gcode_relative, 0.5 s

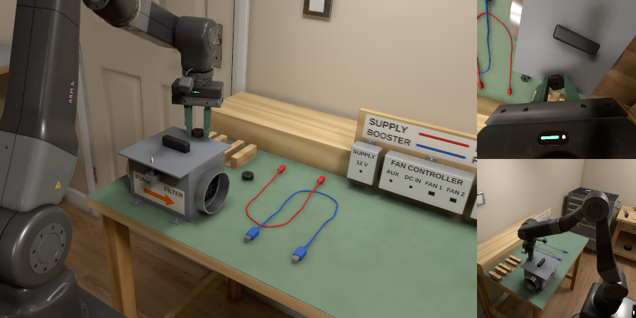R 559 63 142, 0 0 -100, -46 89 0, 29. Base. Camera -202 -552 588, 74 48 -47, 56 -82 4

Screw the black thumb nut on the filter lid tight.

G91 G1 X0.0 Y0.7 Z0.0 A0.0 B0.0 C-0.1 S39.0
